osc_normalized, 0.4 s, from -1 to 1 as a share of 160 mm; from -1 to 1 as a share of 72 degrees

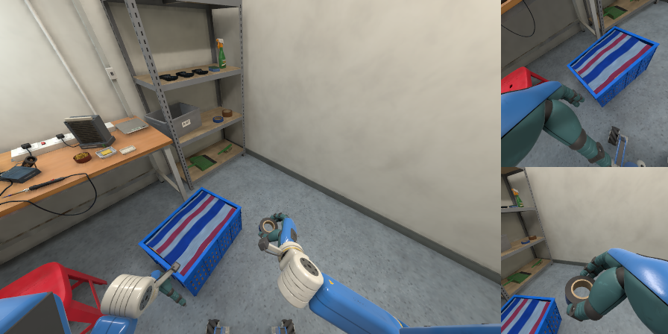R 435 -59 282, 52 52 -67, 75 -66 7, 55, tips 14 12 124, 21 80 125, 4 82 124. L 290 247 141, -7 -41 -91, -57 -73 37, 96, tips 15 12 123, 21 -106 124, 4 -106 125. Base. Head 0 40. Camera 135 2 792, 77 0 -64, 0 -100 0

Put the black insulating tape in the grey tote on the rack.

[0.000, 0.000, 0.000, 0.000, 0.000, 0.000, 0.17, 0.000, 0.000, 0.000, 0.000, 0.000, 0.000, 0.000, 0.000, 0.000, 0.000, 0.000, 0.000, 0.000, 0.000, 0.000, -1.00, 0.000, 0.000, 0.000, 0.000, 0.000, 0.000, 0.000, 0.000, 0.000, 0.462, -0.554, 0.079, 0.000, 0.000]
